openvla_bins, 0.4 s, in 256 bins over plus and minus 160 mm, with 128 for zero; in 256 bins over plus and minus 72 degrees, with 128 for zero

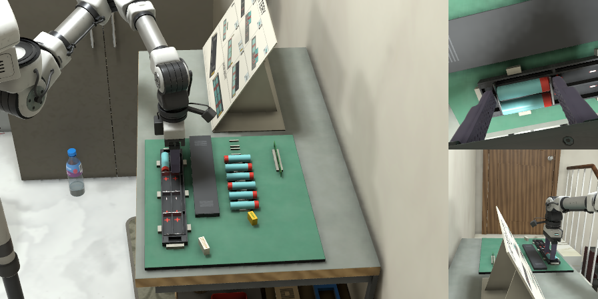R -119 18 1687, -2 79 61, 10 61 -79, 72. Camera 1115, 2 -78 -63

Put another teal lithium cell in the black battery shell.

128 122 123 128 128 128 190
